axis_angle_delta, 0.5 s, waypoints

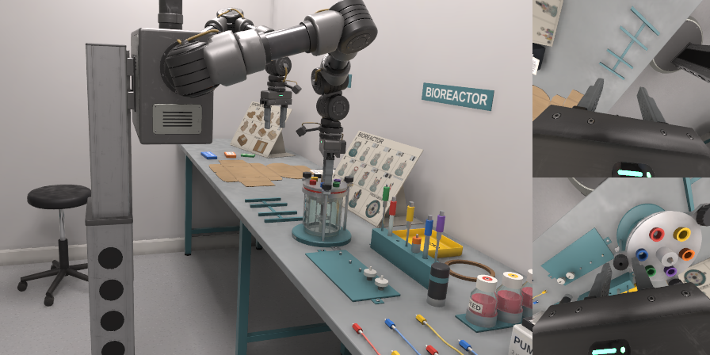R 491 -86 209, 0 0 -100, 29 96 0, 36. L 454 306 308, 0 0 -100, -92 -39 0, 60. Base. Camera -116 -1385 552, 30 92 -24, 95 -30 5

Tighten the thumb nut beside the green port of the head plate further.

right position: 0.0 -0.1 -1.2; rotation: -0.02 0.03 1.00 1.7
left position: 0.0 0.0 0.0
base: 0.0 0.0 0.0
